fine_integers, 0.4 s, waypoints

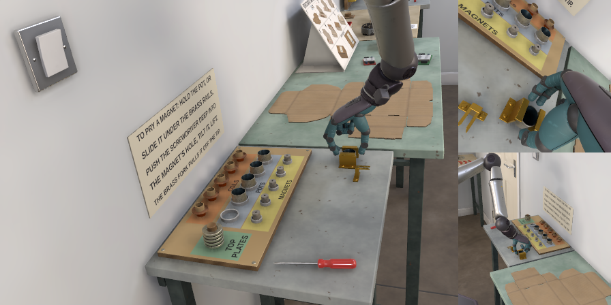R 496 -218 24, -1 0 -100, 100 9 -1, 44, tips 15 17 125, 24 76 125, 6 77 125, -10 40 66, -21 39 60. Base. Camera 242 772 554, 46 -77 -44, -88 -44 -15
49613,-21791,2356,-21146,-23153,131,4396,1494,1738,12450,2379,7598,12538,598,7669,12493,-1004,4005,6630,-2113,3876,5968,0,0,0

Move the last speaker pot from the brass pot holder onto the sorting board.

49560,-21798,1410,-21182,-23137,164,4030,1494,2087,12450,2379,7298,12538,598,7419,12493,-1017,4066,6547,-2082,3872,5962,-27,-42,0
